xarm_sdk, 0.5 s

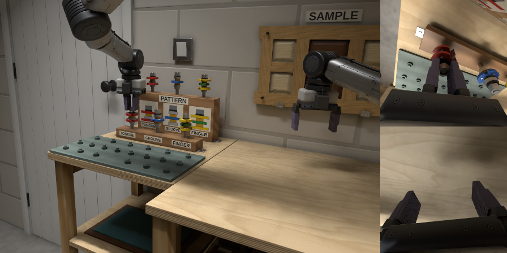R 250 -99 129, 0 0 -100, 0 -100 0, 94. L 480 490 119, 0 0 -100, -16 -99 0, 18. Base. Camera -631 189 325, 97 7 -24, 8 -100 3
right.set_servo_cartesian([250.5, -99.2, 128.9, -180.0, 0.0, 0.0])
right.set_gripper_position(850)
left.set_servo_cartesian([479.6, 490.1, 119.2, 180.0, 0.1, -9.0])
left.set_gripper_position(164)
base.move(0.0, 0.0, 0.0)

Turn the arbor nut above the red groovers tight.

right.set_servo_cartesian([250.4, -99.2, 129.0, -180.0, 0.0, 0.0])
left.set_servo_cartesian([479.6, 490.1, 119.3, 180.0, 0.0, -72.7])
left.set_gripper_position(75)
